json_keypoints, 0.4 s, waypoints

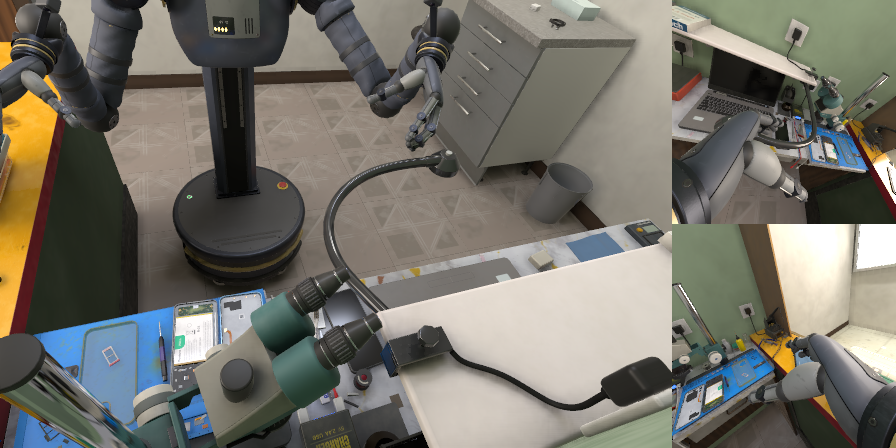R 471 -368 991, 72 36 -60, 56 -80 20, 93, tips 41 4 125, 22 111 122, 4 113 125, -13 110 121, -28 105 102. L 589 212 1056, 18 -83 -53, -96 -26 8, 96, tips 15 12 123, 21 -106 124, 4 -106 125, -13 -107 122, -28 -104 102. Camera 1109 -124 1427, -59 31 -74, 31 94 14
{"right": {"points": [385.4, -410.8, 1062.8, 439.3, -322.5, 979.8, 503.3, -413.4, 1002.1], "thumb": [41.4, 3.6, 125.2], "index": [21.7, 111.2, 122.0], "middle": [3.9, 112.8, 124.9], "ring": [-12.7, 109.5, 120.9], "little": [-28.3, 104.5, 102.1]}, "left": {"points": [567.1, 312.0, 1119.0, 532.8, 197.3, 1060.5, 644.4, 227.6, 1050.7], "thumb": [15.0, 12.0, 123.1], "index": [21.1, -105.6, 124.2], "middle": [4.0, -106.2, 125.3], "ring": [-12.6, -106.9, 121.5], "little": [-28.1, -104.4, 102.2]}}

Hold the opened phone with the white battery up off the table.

{"right": {"points": [385.3, -410.9, 1062.9, 457.1, -348.0, 986.0, 485.4, -388.2, 995.9], "thumb": [59.6, 101.3, 75.7], "index": [26.7, 141.5, 99.3], "middle": [4.3, 151.8, 103.4], "ring": [-16.8, 142.4, 100.0], "little": [-39.2, 120.8, 87.9]}, "left": {"points": [567.1, 311.9, 1119.0, 532.9, 197.2, 1060.5, 644.4, 227.5, 1050.8]}}
